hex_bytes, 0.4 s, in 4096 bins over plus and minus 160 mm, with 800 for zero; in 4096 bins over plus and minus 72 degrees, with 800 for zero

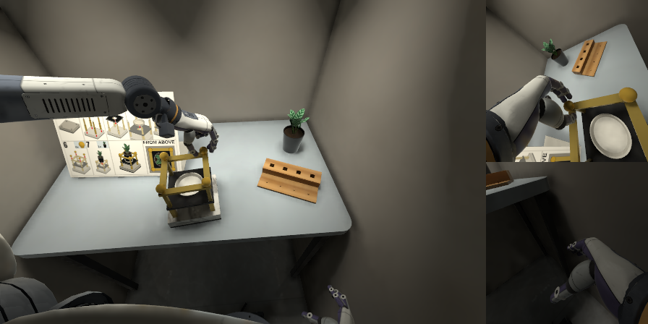R 237 757 88, -40 70 59, 83 0 56, 96, tips 15 -12 123, 21 106 124, 4 106 125, -13 107 122, -28 104 102. L -119 422 422, -1 100 0, -87 -1 -50, 31, tips 15 -24 125, 23 -69 126, 6 -69 126, -10 -40 66, -21 -39 59. Base. Camera 1429, 0 75 66, 100 0 0

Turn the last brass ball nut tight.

80080080080080080000080080080080080080080080080080080080080080080080B7FF7FD8077FD4D4B03800800800800800800800800800800800800800800800800800800
